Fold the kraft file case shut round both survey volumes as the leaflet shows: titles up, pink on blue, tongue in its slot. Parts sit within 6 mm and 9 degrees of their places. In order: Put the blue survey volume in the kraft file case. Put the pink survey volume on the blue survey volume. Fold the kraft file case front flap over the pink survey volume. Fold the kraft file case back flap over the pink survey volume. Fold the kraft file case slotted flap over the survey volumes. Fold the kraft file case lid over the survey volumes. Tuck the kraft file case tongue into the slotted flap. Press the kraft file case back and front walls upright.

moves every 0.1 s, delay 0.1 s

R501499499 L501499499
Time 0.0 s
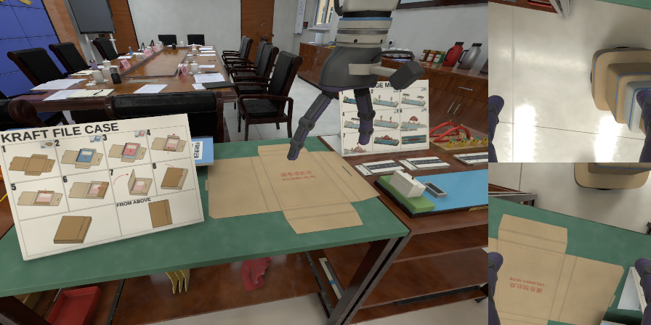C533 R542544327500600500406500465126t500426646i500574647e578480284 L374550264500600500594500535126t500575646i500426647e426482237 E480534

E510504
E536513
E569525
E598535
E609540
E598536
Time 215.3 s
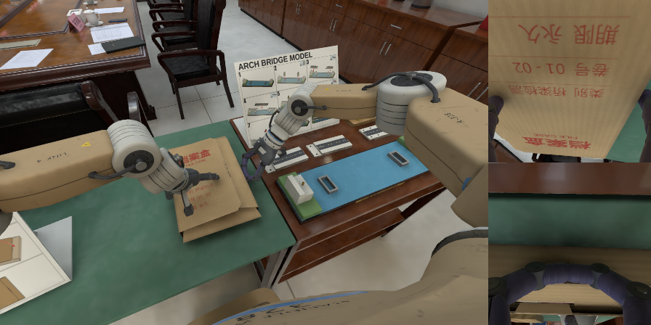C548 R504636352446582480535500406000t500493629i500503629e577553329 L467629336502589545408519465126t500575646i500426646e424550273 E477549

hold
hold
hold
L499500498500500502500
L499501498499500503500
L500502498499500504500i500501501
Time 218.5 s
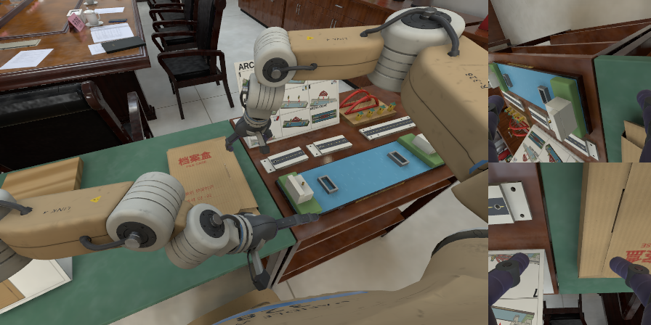C548 R506610362488593534404497474079t500452646i500548647e566532331 L529611294566568531431571490126t500575646i500426647e427562271 E477549

R499495501499512498500e480491496 L515497490
R499497499e492499499
Re498502500 L500500498500500499500
hold
hold
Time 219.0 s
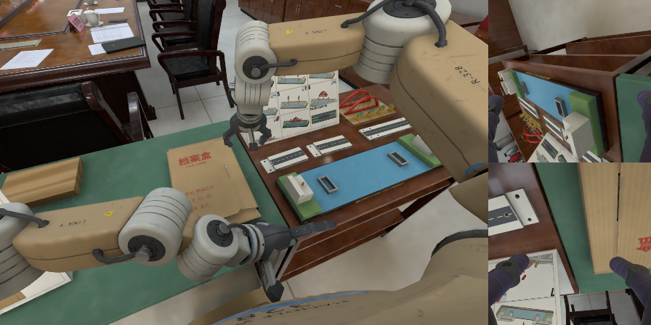C548 R506609363496594534401500488079t500452646i500548647e558527329 L534611291572563529436576492126t500575646i500426647e428567269 E477549

L499498499
hold
hold
R499499498
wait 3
B502502505
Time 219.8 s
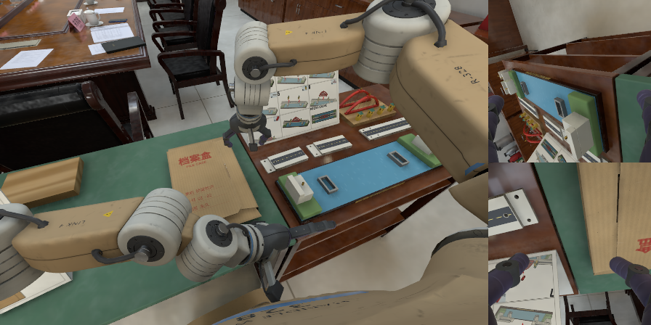C548 R505609363496594534401500488079t500452646i500548647e557527329 L534611291572563529436577492126t500575646i500426647e428568269 E477549

B507508518
B513517536
B519525551
B522529561
B522528560
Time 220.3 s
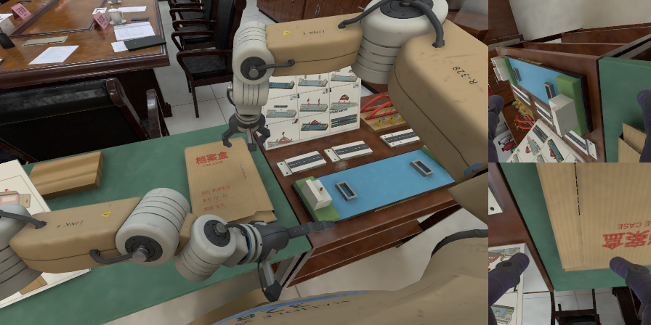C548 R504609363495594534401499488079t500452646i500548647e555527329 L533611292572563529436576492126t500575646i500426647e426568269 E477549

B519524552
B513517535
B506508516
hold
hold
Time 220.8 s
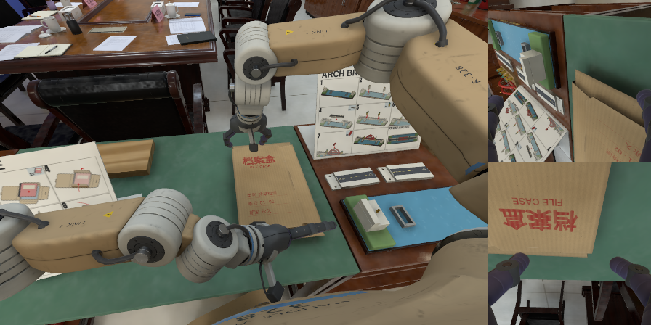C548 R506609363496594534401500488079t500452646i500548647e559527329 L535611291572563529436577492126t500575646i500426647e430568269 E477549

hold
hold
hold
hold
hold
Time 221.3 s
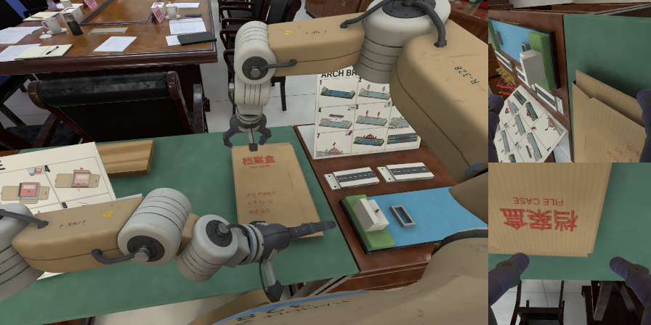C548 R505609363496594534401500488079t500452646i500548647e558527329 L534611291572563529436577492126t500575646i500426647e428568269 E477549

hold
hold
R500499501 L499499499
R505504512e500501500 L499502500
R510510525 L499506501
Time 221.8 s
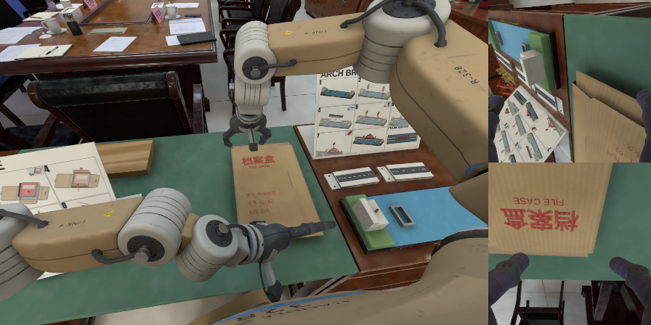C548 R505609363496594534401500488079t500452646i500548647e557527329 L534611291572563529436577492126t500575646i500426647e428568269 E477549

R515516538 L499510503
R517519546 L499512504
R519521550 L499513504
R519523548 L498514503
R515524536 L498510503
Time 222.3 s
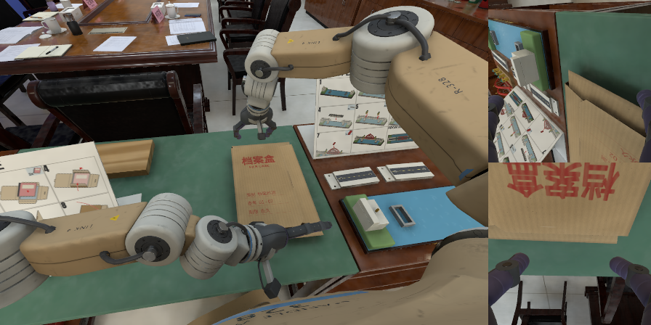C548 R513617383496594533401500488079t500452646i500548647e556533330 L534616293572563529436576492126t500575646i500426647e428571268 E477549

R509525523502500500500 L498507503
R504525510 L499506502
R502525501 L499506502
R501521497 L500504502
R500515497 L500502501
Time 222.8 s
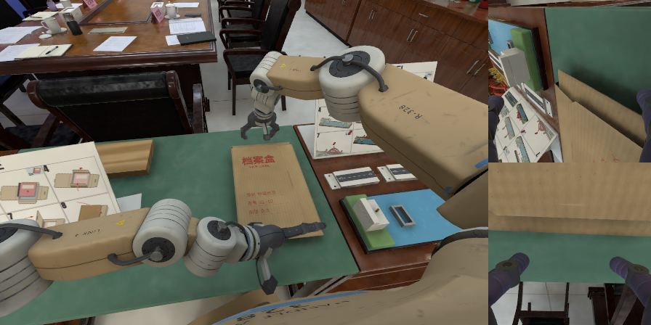C548 R517631395496594534401500488079t500452646i500548647e549545328 L534621295572563529436577492126t500575646i500426647e428573266 E477549

R499507497
R500501497 L499499499
hold
hold
hold
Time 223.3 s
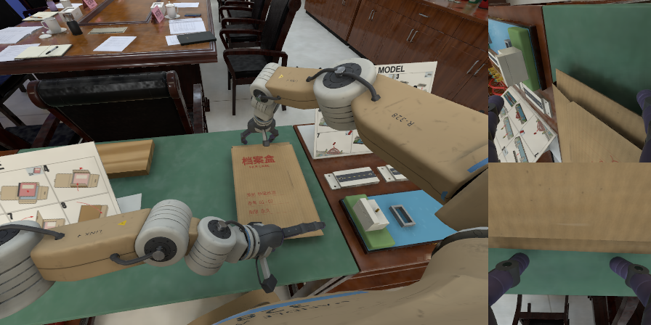C548 R517635395496594534401500488079t500452646i500548647e548549328 L534622296572563529436577492126t500575646i500426647e428574266 E477549

hold
hold
R501497496
hold
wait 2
R501499492 L499499502
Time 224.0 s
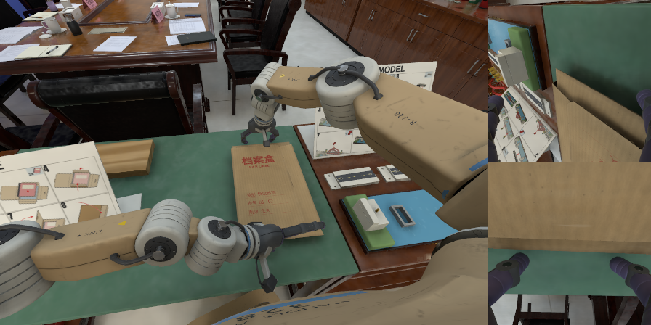C548 R517635394496594534401500488079t500452646i500548647e549548328 L534622296572563529436577492126t500575646i500426647e428574266 E477549

R501498487 L498498506
R502495487 L499497507
R501493488 L499496506
R501492489 L499495506
R501491489 L498493506
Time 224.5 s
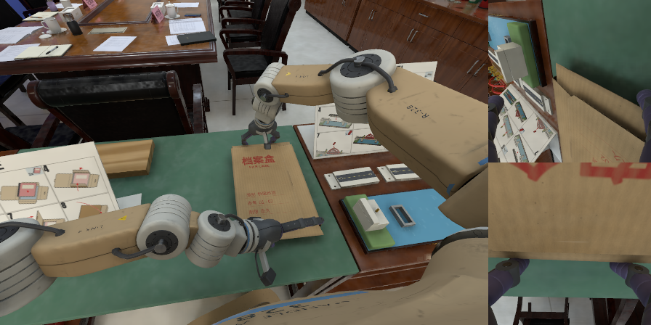C548 R518634390496594535401500488079t500452646i500548647e555546330 L533622299572563529436577492126t500575646i500426647e428573267 E477549

R501491488 L498493506
R502492488 L498494506
R501494489 L499495505
R501496491 L499496504t500499500
R500498492 L499497503
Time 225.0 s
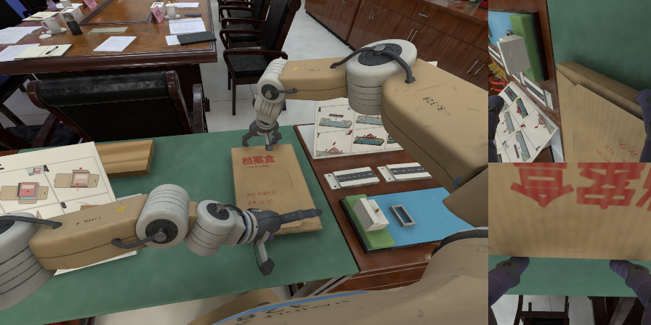C548 R518631386496594535401500488079t500452646i500548647e560542331 L533619302572563529436577492126t500575646i500426647e428571268 E477549

R500499493
Re496499500 L499498500
Lt500499501
L499498500
hold
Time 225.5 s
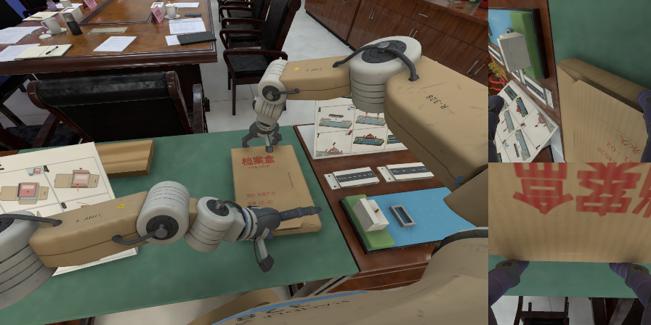C548 R518631384496594535401500488079t500452646i500548647e561541331 L533619303572563529436577492126t500575646i500426647e428570268 E477549

hold
R500499499t500501499 L500498498
R500499502i500500499 L500498495
R499497505 L500497492
R498494508 L500495490
R498489508 L501490488e498494502
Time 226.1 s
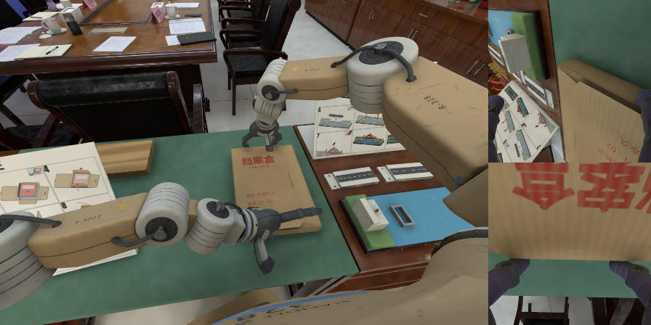C548 R518631385496594534401500488078t500453645i500547646e560542331 L533619302572563529436577492126t500574646i500426647e428571268 E477549

R499486507t500499501i500500501 L501487488
R500488504 L501490491
R500494500
hold
hold
